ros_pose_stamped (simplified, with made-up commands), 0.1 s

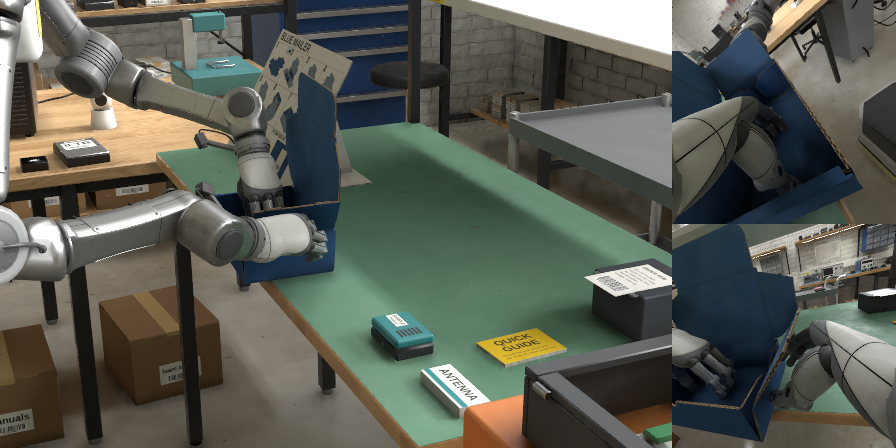R 467 -127 847, 25 73 -63, 97 -17 19, 48, tips 13 19 134, 25 83 135, 6 82 135, -11 84 131. L 479 62 798, 0 -1 -100, 3 100 -1, 78, tips 11 -2 134, 25 -98 136, 6 -96 135, -11 -100 132. Base. Camera -52 -1641 1477, 35 87 -35, 93 -38 -2
right_pose: {position: {x: 0.4666, y: -0.1266, z: 0.8470}, orientation: {x: -0.668, y: -0.609, z: -0.376, w: 0.204}}
right_gripper: {position: 0.0477}
right_thumb: {thumb_x: 0.0134, thumb_y: 0.0187, thumb_z: 0.1339}
right_index: {index_x: 0.0247, index_y: 0.0830, index_z: 0.1353}
right_middle: {middle_x: 0.0060, middle_y: 0.0823, middle_z: 0.1352}
right_ring: {ring_x: -0.0111, ring_y: 0.0836, ring_z: 0.1312}
left_pose: {position: {x: 0.4787, y: 0.0625, z: 0.7979}, orientation: {x: -0.017, y: -1.000, z: 0.003, w: 0.000}}
left_gripper: {position: 0.0781}
left_thumb: {thumb_x: 0.0107, thumb_y: -0.0024, thumb_z: 0.1341}
left_index: {index_x: 0.0248, index_y: -0.0977, index_z: 0.1357}
left_middle: {middle_x: 0.0058, middle_y: -0.0955, middle_z: 0.1347}
left_ring: {ring_x: -0.0115, ring_y: -0.1000, ring_z: 0.1317}
base: {forward: 0.0000, left: 0.0000, turn_left: 0.000}

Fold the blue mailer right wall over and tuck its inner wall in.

right_pose: {position: {x: 0.4680, y: -0.1118, z: 0.8444}, orientation: {x: -0.664, y: -0.608, z: -0.388, w: 0.196}}
right_gripper: {position: 0.0483}
right_thumb: {thumb_x: 0.0133, thumb_y: 0.0184, thumb_z: 0.1347}
right_index: {index_x: 0.0254, index_y: 0.0827, index_z: 0.1356}
right_middle: {middle_x: 0.0060, middle_y: 0.0834, middle_z: 0.1352}
right_ring: {ring_x: -0.0111, ring_y: 0.0835, ring_z: 0.1312}
left_pose: {position: {x: 0.4776, y: 0.0632, z: 0.7920}, orientation: {x: -0.017, y: -1.000, z: 0.000, w: 0.003}}
left_gripper: {position: 0.0794}
left_thumb: {thumb_x: 0.0112, thumb_y: -0.0043, thumb_z: 0.1343}
left_index: {index_x: 0.0248, index_y: -0.0980, index_z: 0.1356}
left_middle: {middle_x: 0.0061, middle_y: -0.0999, middle_z: 0.1357}
left_ring: {ring_x: -0.0114, ring_y: -0.0996, ring_z: 0.1317}
base: {forward: 0.0001, left: 0.0001, turn_left: 0.000}
